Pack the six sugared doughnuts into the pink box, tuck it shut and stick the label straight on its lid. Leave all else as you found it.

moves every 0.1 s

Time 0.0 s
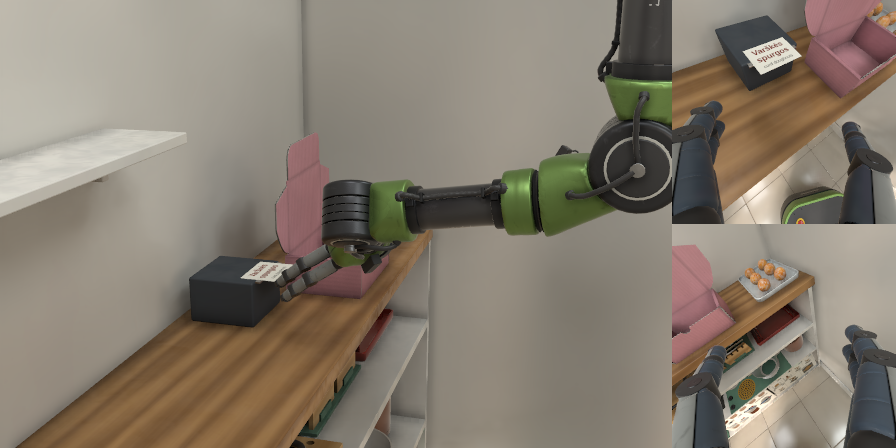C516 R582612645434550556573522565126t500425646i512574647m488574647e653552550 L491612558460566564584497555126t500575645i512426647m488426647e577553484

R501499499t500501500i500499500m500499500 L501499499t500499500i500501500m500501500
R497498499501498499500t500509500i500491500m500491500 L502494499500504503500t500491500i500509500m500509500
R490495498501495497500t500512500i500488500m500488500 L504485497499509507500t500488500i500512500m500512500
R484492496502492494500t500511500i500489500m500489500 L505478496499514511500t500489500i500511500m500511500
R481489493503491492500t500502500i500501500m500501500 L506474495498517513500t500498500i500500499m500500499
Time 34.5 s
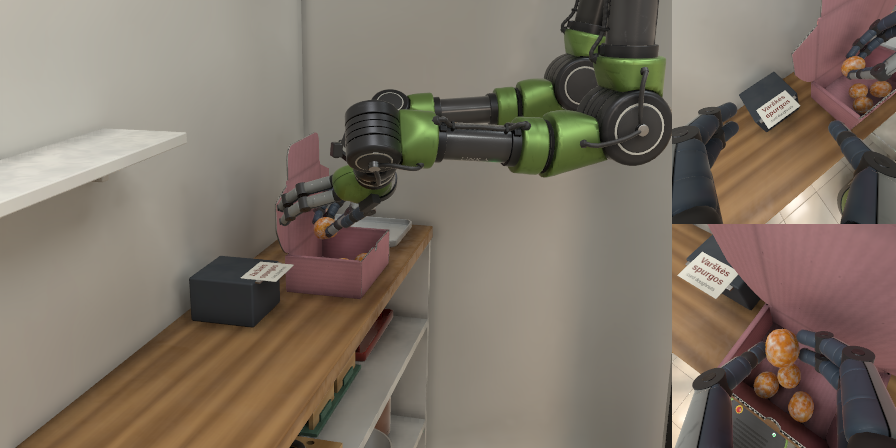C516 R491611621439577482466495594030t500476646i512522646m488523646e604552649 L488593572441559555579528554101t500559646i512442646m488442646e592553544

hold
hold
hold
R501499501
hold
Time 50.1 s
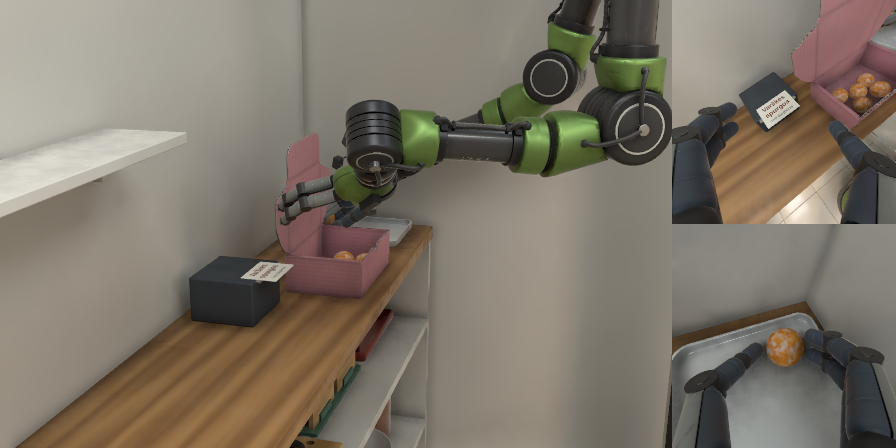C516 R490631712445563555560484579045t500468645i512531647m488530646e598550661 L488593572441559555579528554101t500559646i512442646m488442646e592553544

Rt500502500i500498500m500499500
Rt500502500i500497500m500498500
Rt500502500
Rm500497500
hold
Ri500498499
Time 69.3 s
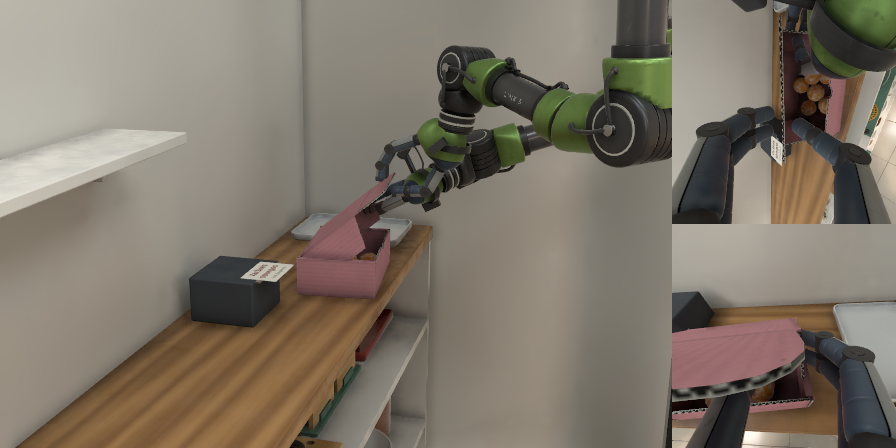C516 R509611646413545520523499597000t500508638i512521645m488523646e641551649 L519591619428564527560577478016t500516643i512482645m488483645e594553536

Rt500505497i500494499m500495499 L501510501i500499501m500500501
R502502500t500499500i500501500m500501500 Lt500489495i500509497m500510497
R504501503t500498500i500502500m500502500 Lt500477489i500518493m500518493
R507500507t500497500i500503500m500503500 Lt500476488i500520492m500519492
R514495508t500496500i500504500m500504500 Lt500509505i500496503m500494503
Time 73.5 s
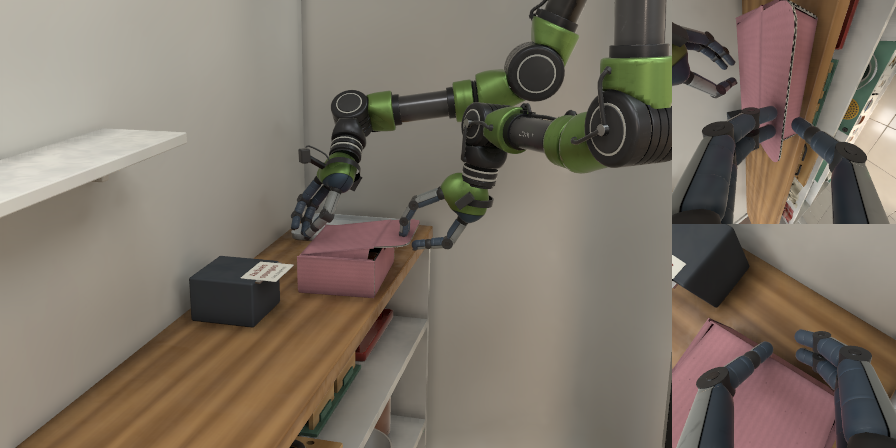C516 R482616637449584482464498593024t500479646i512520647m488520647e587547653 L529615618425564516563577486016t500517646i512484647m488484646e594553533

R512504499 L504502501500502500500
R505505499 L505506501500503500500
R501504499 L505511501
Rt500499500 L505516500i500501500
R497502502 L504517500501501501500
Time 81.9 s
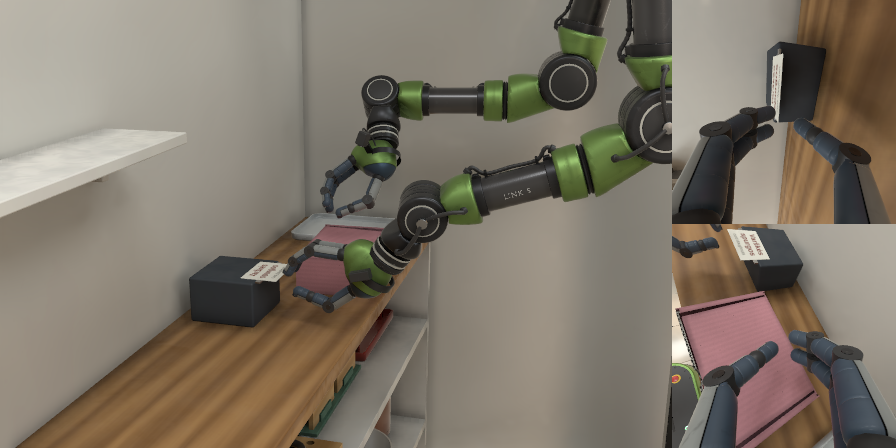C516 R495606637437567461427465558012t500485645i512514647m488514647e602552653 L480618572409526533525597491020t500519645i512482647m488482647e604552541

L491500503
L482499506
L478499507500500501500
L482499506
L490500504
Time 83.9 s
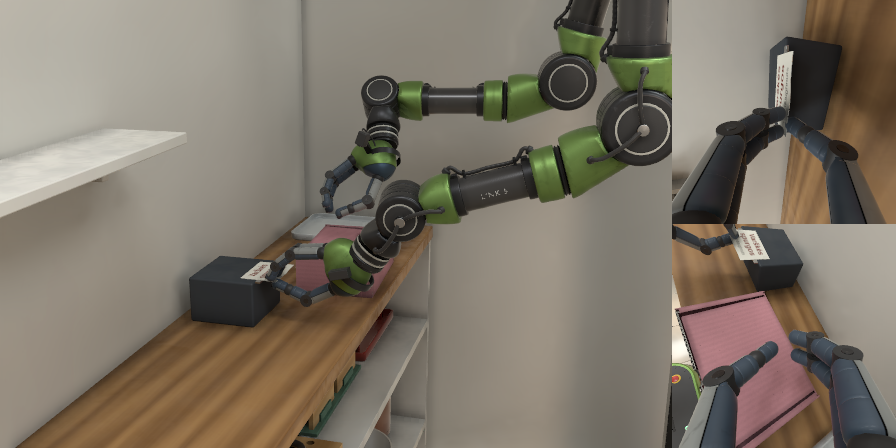C516 R495606637437567461427465558012t500485645i512514647m488514647e602552653 L472618575409526533524597491000t500510646i512494647m488493647e596553542

Lt500472481i500524486m500523487
Lt500474484
hold
Lt500476485
hold
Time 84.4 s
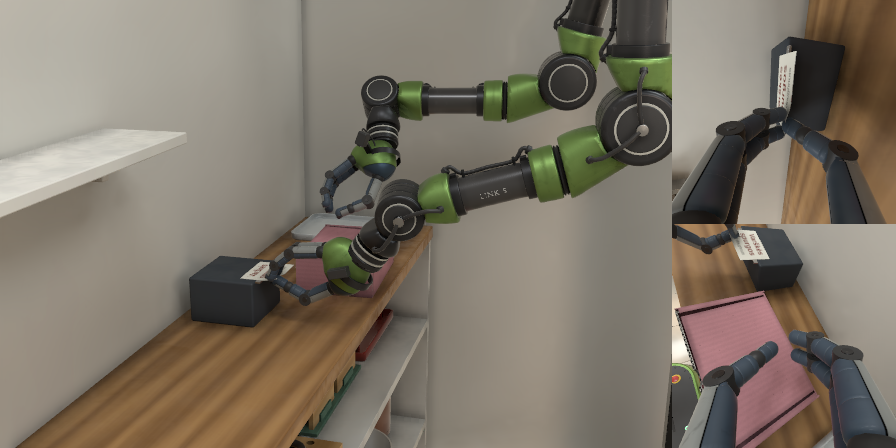C516 R495606637437567461427465558012t500485645i512514647m488514647e601552653 L472618575409525533523597491000t500506643i512495646m488495646e596553542

hold
L502500499498500492500
L502498500496500485500
L501495500494500479500
L500493500493500477500
L499491500492500476500
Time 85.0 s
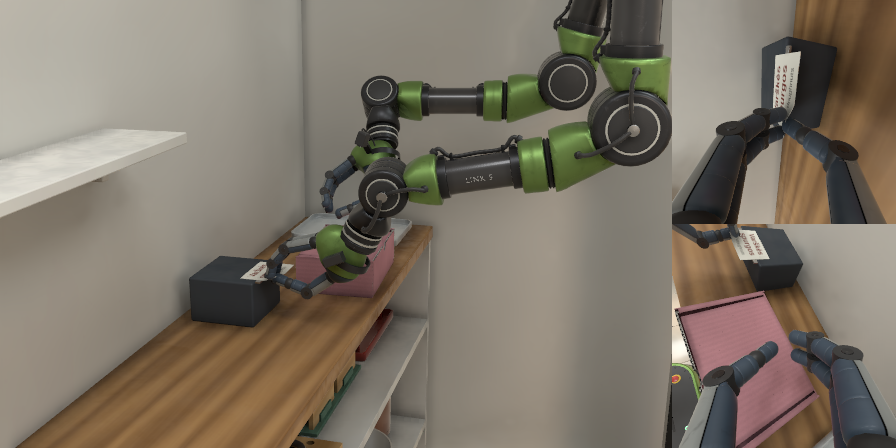C516 R495606637437567461427465558012t500485645i512514647m488514647e601552653 L471617575415543531541590487000t500506643i512495646m488495646e593553543

L497490501492500476500
L497487501493500478500
L496485501494500482500
L498487500496500488500
hold
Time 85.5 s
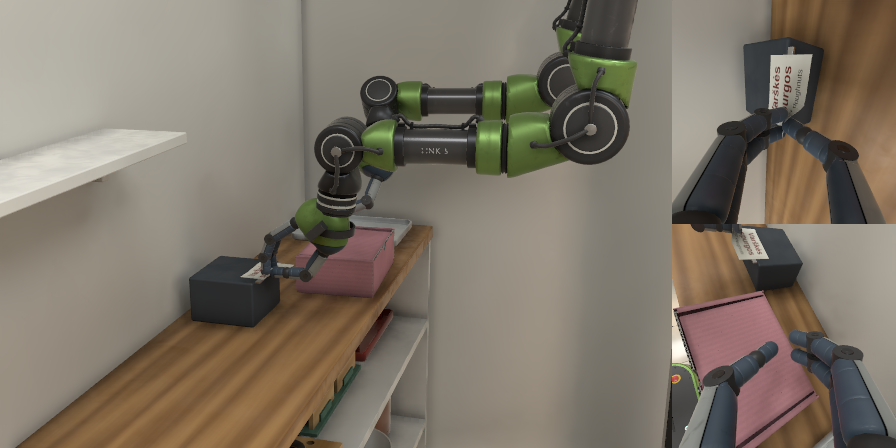C516 R494606637437567461427465558012t500485645i512514647m488514647e602552653 L470614576431567526564574479000t500507643i512496646m488495646e581553546

L501492499
hold
hold
hold
L503484507
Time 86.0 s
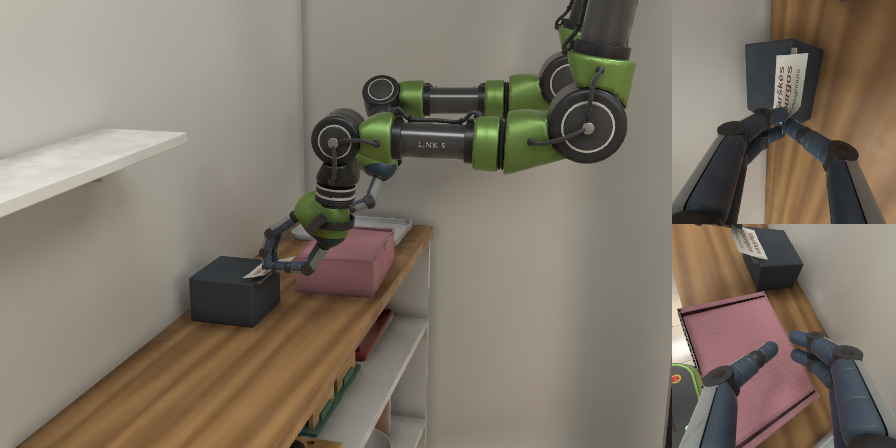C516 R495606637437567461427465558012t500485645i512514647m488514647e602552653 L470612575433569526566572478000t500506643i512496646m488495646e580553546

L509471516501500501500
L519470530501499504500
L528481542502499506500t500477486i500523486
L534491551503498508500
L536497555503498509500
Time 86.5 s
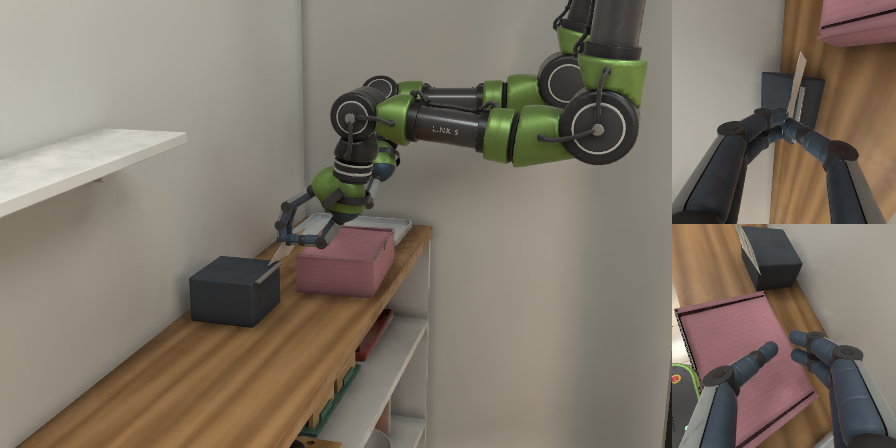C516 R495606637437567461427465558012t500485645i512514647m488514647e602552653 L477604588429565526562576480000t500506643i512496646m488495646e586553545

L536500557503498509500
R500500501500499500500 L536502557503499508500
R500501508502496501500 L536502557503499508500
R500503517505492501500 L536502556503499508500
R500504523507489501500 L535505552503499507500
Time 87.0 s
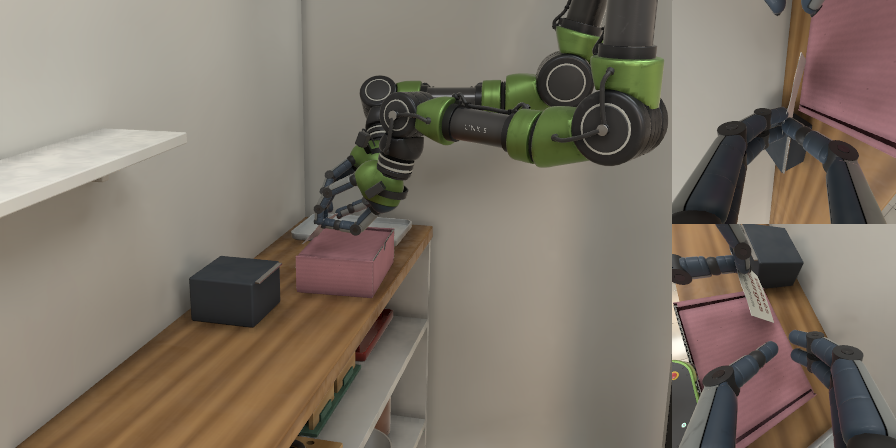C516 R495607639438567460425463555012t500485645i512514647m488514647e600551654 L492604611421555525553583485000t500506643i512496646m488495646e591553542

R500505526508487501500 L532510545503499505500
R501505526508486501500 L526516531501499500500
R500505525507487502500 L520520518500500495500
R500503517505491501500 L514520506498500490500
L511517500498501488500t500478487m500523487
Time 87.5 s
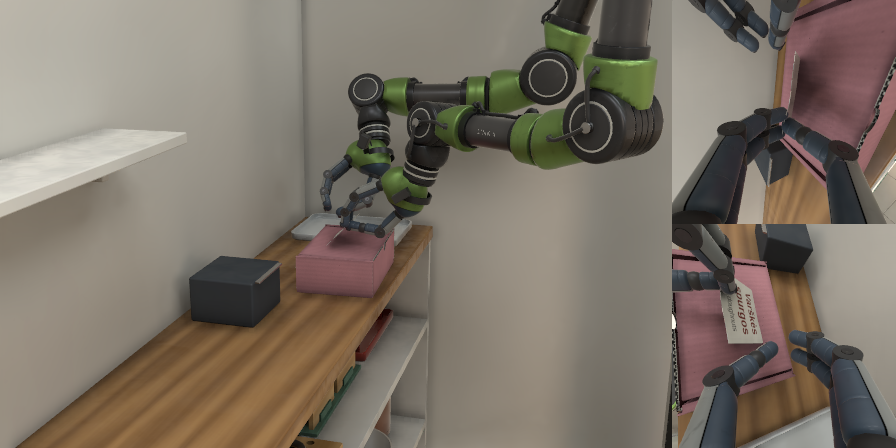C516 R495609650444570456418457537012t500485645i512514647m488514647e594549657 L502611624421556525554583487000t500506643i512496646m488495646e589553544

R501500502 L507511498498500490500
hold
hold
hold
L501499500
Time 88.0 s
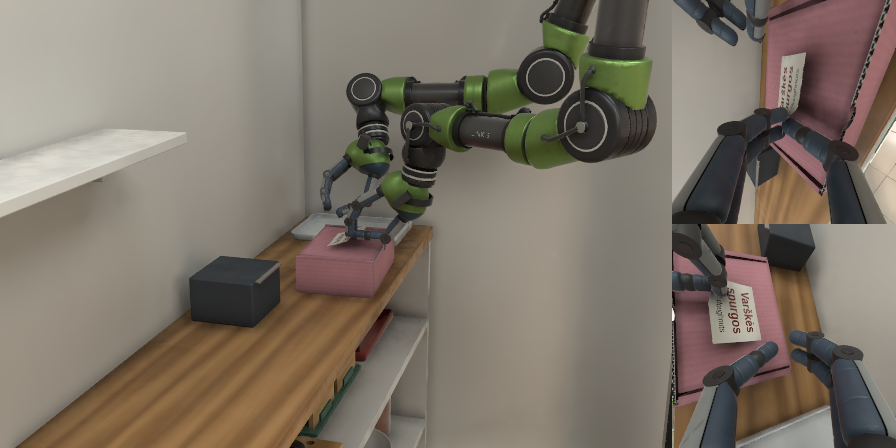C516 R495609650445571456417457535012t500485645i512514647m488514647e593549657 L503614623426563524561578485000t500506643i512496646m488495646e587553546

hold
hold
R506501492498493503500
R511503484497486505500 L502499500500499500500
R515505478495480507500 Lt500478488i500524485
R516506476495479507500
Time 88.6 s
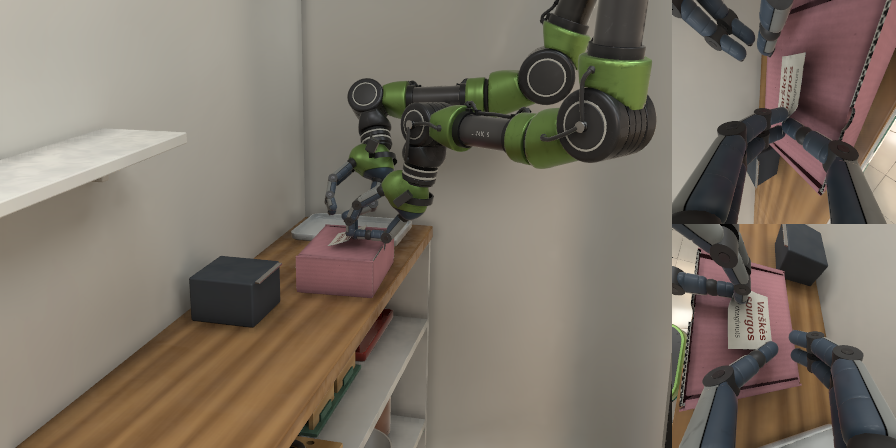C516 R498610645448566446415453524012t500485645i512514647m488514647e594549657 L504614624426563523561578485000t500506643i512496646m488495646e587553546

R514510478495483506500 L501500499500499500500
R511514481497489504500
R507514487
R504512492
R502509497500499500500
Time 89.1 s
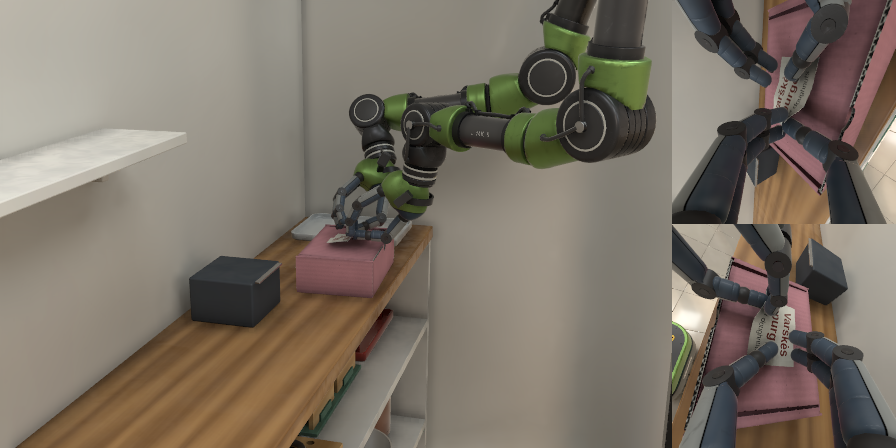C516 R501615639453562437415450515012t500485645i512514647m488514647e594549656 L504614624426563522562578486000t500507643i512496646m488495646e587553546

R501506499
hold
hold
Rt500498501
R500501500t500497501
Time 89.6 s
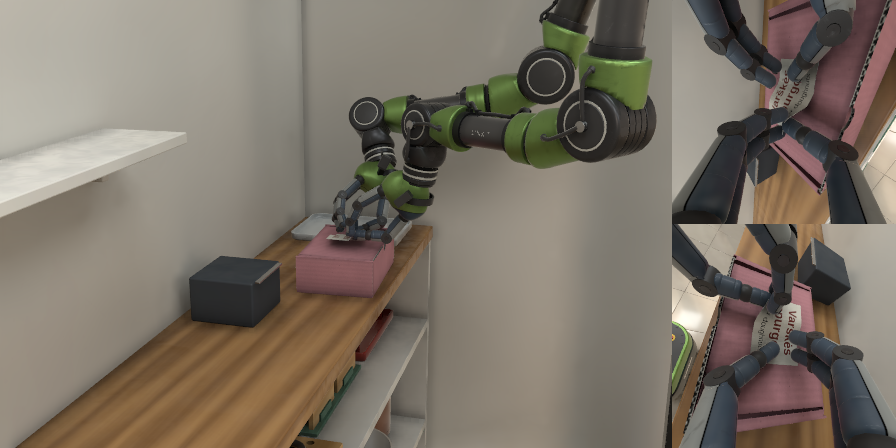C516 R501616639453561436414450515011t500487645i512514647m488514647e593549656 L504614624426563522562578486000t500507643i512496646m488495646e587553546

hold
Rt500496501
Lt500488494i500513493m500512494
R500502500t500495502 Lt500500499i500501500m500501500
R500503500 L499499499503500497500t500502500i500499500m500499500
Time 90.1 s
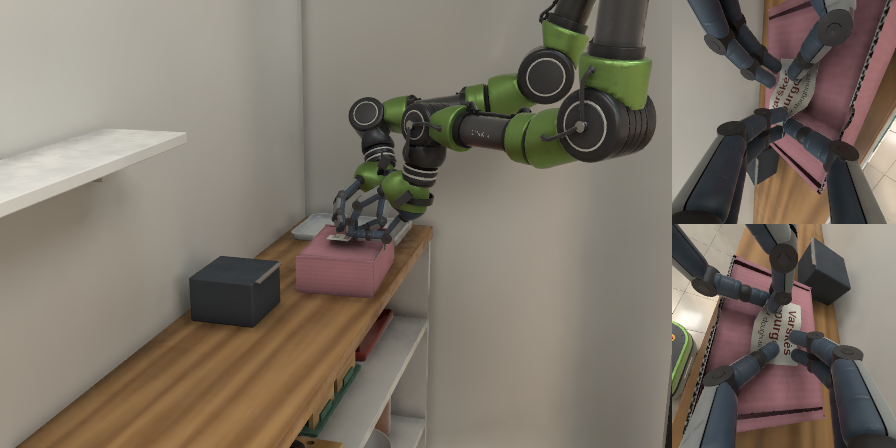C516 R501616639453561436414450515011t500486645i512514647m488514647e593549656 L504614624426563522562578486000t500508643i512495646m488495646e587553546

Rt500495502 L496499497508500491500t500503500i500497500m500497500
Rt500494502 L494500496511500485500t500503500i500496499m500496499
L493502496511500480500t500508501i500489500m500490500
Rt500493503 L494503497507501477500t500511501
Rt500492503 L496503498503501476500t500512502
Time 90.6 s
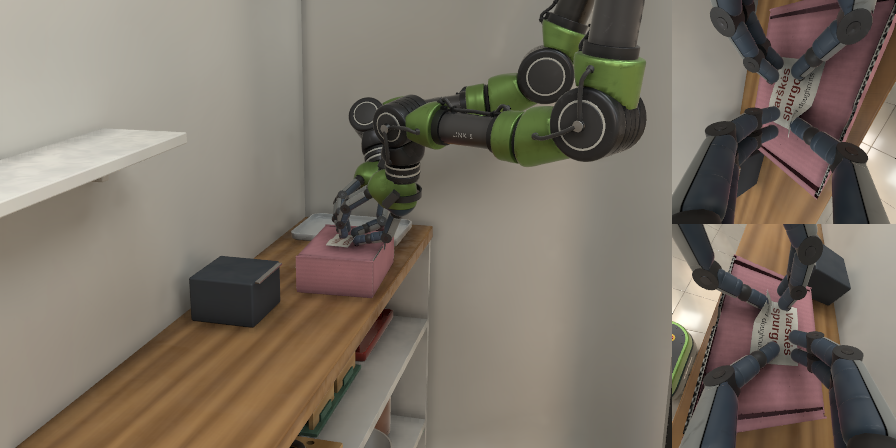C516 R501616639453561436414450515010t500487645i512514647m488514647e592549657 L502615622442576531578562494014t500517644i512486646m488486646e585553548

L497502499500502477500t500510502m500496501
L499503499497502478500t500507501i500498500
Rt500491503 L501503498496502481500t500506501
L503502496497501487500t500506502
Rt500491503 L506502493
